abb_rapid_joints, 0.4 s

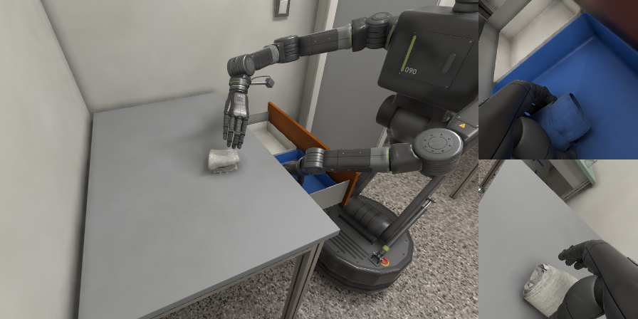R joints 73 45 -69 72 95 -53 -50, 623 -249 275, 24 -4 -97, 45 89 7, 96, tips 15 -12 123, 21 106 124, 4 106 125, -13 107 122, -28 104 103. L joints 57 -4 -92 50 93 -42 -55, 415 -158 25, 0 0 -100, 10 99 0, 55, tips 15 -12 124, 21 -82 125, 4 -82 125, -13 -83 121, -27 -84 109. Torso joints 285. Base. Camera 974 323 707, -42 -66 -62, -84 54 0
T_ROB_R: MoveAbsJ [73.2,45.2,-68.9,71.6,95.0,-53.4,-50.3], vmax, fine, tool0;
T_ROB_R: g_MoveTo 96.0;
T_ROB_R: Set_thumb [15.2,-12.2,122.8];
T_ROB_R: Set_index [21.3,105.5,124.2];
T_ROB_R: Set_middle [4.2,106.0,125.4];
T_ROB_R: Set_ring [-12.7,106.9,121.7];
T_ROB_R: Set_little [-28.1,103.5,102.7];
T_ROB_L: MoveAbsJ [57.2,-4.1,-92.4,50.1,93.1,-41.5,-54.6], vmax, fine, tool0;
T_ROB_L: g_MoveTo 55.0;
T_ROB_L: Set_thumb [14.8,-11.9,124.2];
T_ROB_L: Set_index [20.9,-81.8,125.1];
T_ROB_L: Set_middle [3.7,-82.1,125.2];
T_ROB_L: Set_ring [-12.6,-82.6,121.4];
T_ROB_L: Set_little [-27.4,-84.2,109.0];
Set_torso [285.4];
Set_base [0.0,0.0,0.0];

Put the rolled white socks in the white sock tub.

T_ROB_R: MoveAbsJ [78.0,33.7,-68.5,52.6,97.4,-62.6,-62.5], vmax, fine, tool0;
T_ROB_R: Set_thumb [15.2,-12.4,123.5];
T_ROB_R: Set_index [21.2,105.6,124.6];
T_ROB_R: Set_middle [4.3,106.2,125.4];
T_ROB_R: Set_ring [-12.6,106.9,121.7];
T_ROB_R: Set_little [-28.0,104.0,102.7];
T_ROB_L: MoveAbsJ [58.2,-3.3,-92.7,52.5,92.2,-41.8,-52.2], vmax, fine, tool0;
T_ROB_L: g_MoveTo 65.6;
T_ROB_L: Set_thumb [14.7,-5.9,124.3];
T_ROB_L: Set_index [20.9,-88.6,125.2];
T_ROB_L: Set_middle [3.7,-88.6,125.3];
T_ROB_L: Set_ring [-12.7,-88.6,121.4];
T_ROB_L: Set_little [-27.5,-90.4,108.9];
